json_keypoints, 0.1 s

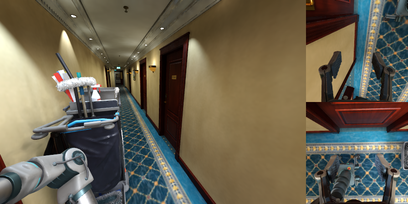R 373 -193 1295, 42 -1 -91, -1 -100 0, 70. L 372 165 1296, 26 0 -97, -97 1 -26, 60. Base. Head -110 15. Camera 3 -91 1652, -34 -90 -26, -94 35 0
{"right": {"points": [322.2, -192.3, 1404.2, 373.2, -148.4, 1295.2, 372.3, -237.9, 1295.6]}, "left": {"points": [341.1, 165.4, 1411.9, 333.1, 165.2, 1285.5, 410.9, 164.5, 1306.3]}, "base": [0.0, 0.0, 0.000], "head": [-1.928, 0.261]}

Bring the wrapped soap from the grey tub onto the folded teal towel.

{"right": {"points": [322.8, -191.4, 1404.1, 373.7, -147.9, 1295.0, 372.8, -237.4, 1295.6]}, "left": {"points": [341.6, 166.3, 1411.6, 333.6, 165.8, 1285.3, 411.4, 165.1, 1306.0]}, "base": [-0.3, -40.1, 0.000]}
